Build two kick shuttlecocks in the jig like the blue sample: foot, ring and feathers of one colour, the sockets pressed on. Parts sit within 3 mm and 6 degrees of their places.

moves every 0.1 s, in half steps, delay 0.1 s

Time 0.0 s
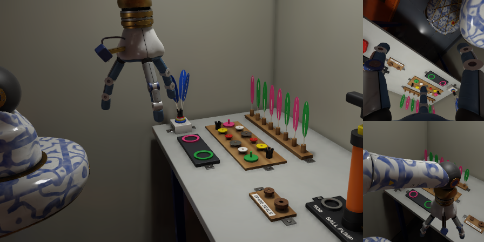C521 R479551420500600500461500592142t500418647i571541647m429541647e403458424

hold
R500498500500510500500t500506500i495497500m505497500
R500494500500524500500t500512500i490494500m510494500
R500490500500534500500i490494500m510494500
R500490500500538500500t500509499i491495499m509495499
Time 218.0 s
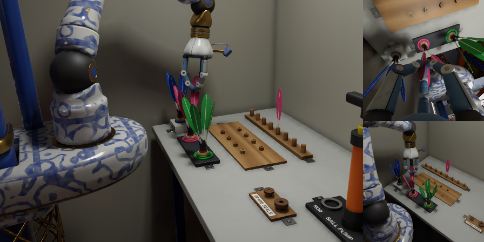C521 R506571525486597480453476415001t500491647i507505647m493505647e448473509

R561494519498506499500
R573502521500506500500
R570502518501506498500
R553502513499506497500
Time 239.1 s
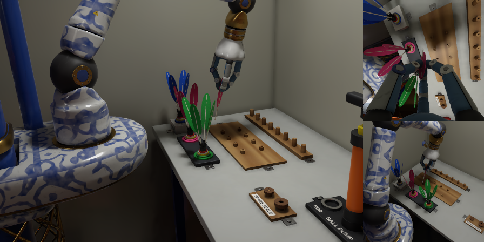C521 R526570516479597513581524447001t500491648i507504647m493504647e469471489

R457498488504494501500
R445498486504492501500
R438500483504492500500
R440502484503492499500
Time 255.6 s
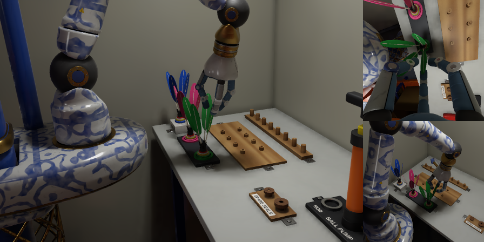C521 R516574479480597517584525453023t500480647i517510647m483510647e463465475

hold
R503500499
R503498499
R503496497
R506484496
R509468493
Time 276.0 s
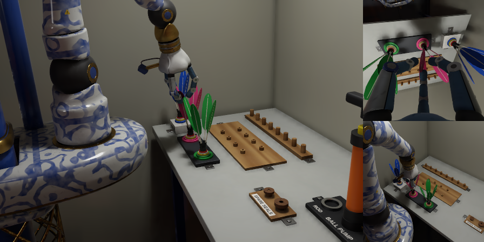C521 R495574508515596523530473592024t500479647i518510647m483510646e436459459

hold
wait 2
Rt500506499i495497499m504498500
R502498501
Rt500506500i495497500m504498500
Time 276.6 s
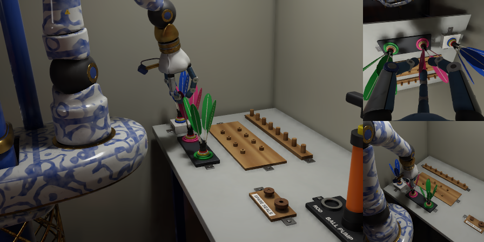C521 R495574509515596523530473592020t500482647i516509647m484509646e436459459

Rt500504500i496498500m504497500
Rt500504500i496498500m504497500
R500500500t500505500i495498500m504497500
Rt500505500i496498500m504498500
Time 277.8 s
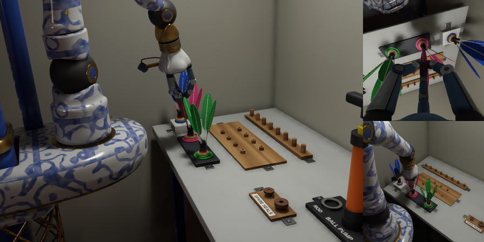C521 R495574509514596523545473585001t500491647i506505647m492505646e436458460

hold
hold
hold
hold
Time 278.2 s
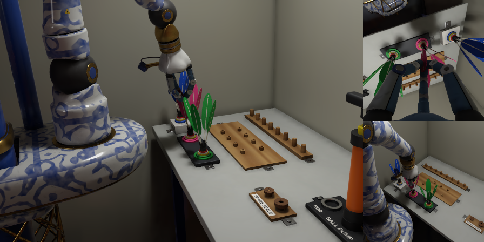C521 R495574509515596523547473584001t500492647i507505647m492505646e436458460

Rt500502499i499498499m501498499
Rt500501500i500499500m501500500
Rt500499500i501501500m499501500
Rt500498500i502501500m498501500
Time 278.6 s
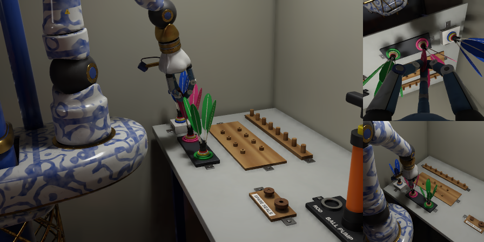C521 R495574509515596523547473584002t500491647i507505647m492506647e436458460

Rt500497500i502501500m497501500
Rt500497500i503501500m497501500
Rt500492500i508504500m492504500
Rt500488499i511505500m489506500
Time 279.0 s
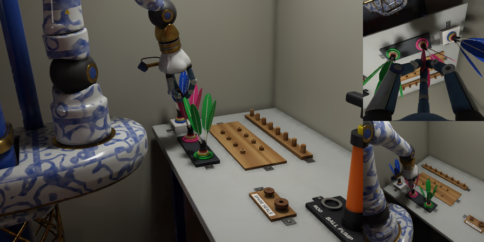C521 R495574509515596523547473584008t500488647i509507647m489507646e436458460

Rt500490499m492504500
Rm495502500
hold
hold
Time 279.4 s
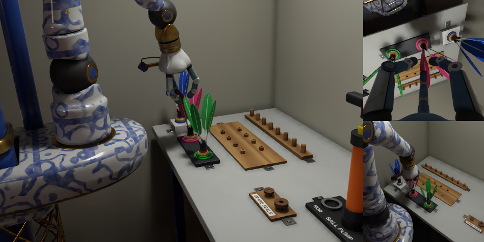C521 R495574509515596523547473584029t500477646i519511647m481511646e436458460

R501498498
hold
R499490497
R496478494
R493458489e480506445
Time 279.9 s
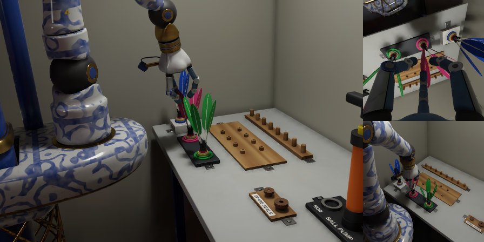C521 R495573508514596523547473584029t500477646i520511647m480511646e436459459

R490440486
R499426485
R515420484
R535426492495494502500
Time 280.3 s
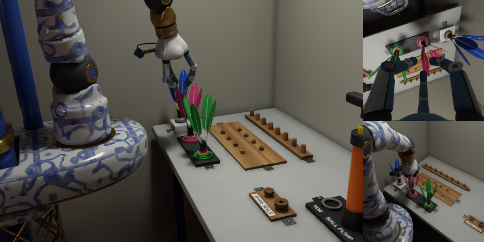C521 R494561506515596524547472584029t500477646i520511647m480511646e430460446

R555442497486486508500
R565456503479480511500
R565462503477478510500
R559466501478478509500
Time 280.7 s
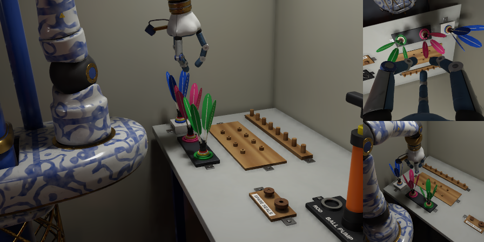C521 R503548504509598516541481589029t500477646i520511647m480511646e433459452

R553470501479478509500
R544478504483482506500
R529486502490490505500
R513492499495496502500
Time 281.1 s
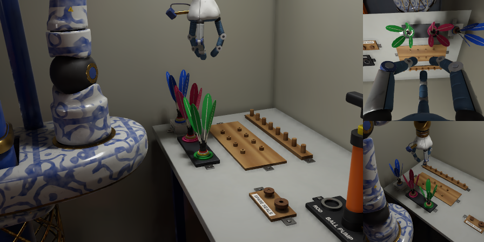C521 R514542505501600502527498596029t500477646i520511647m480511646e441459472

R507496498497498501500
hold
hold
hold
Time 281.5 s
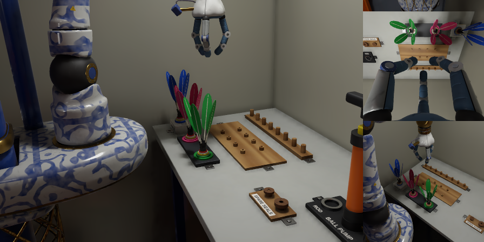C521 R516541505499600500525501597029t500477646i520511647m480511646e443460475

hold
hold
hold
hold
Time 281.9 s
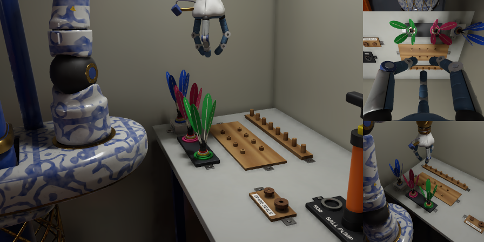C521 R516541504500600500525500597029t500477646i520511647m480511646e443460475

hold
hold
hold
hold
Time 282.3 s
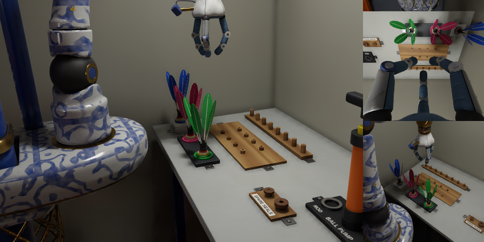C521 R516541504500600500525500597029t500477646i520511647m480511646e443460475

done
